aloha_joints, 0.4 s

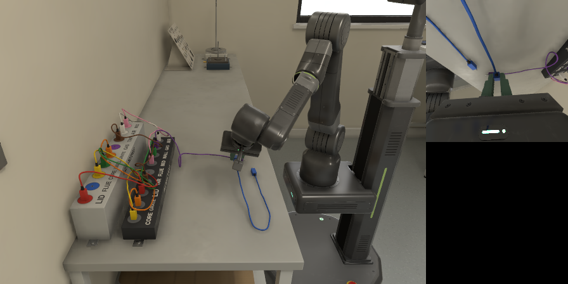R joints -53 29 88 -25 92 -24, 413 211 73, 7 -60 -79, 99 -8 15, 13. Torso joints 253. Base. Camera 494 1053 567, -1 -89 -46, -100 1 0
[-0.920, 0.511, 1.527, -0.437, 1.603, -0.421, 0.12, 0.253, 0.000, 0.000, 0.000]

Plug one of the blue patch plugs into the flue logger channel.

[-0.856, 0.469, 1.464, -0.408, 1.526, -0.264, 0.00, 0.253, 0.000, 0.000, 0.000]
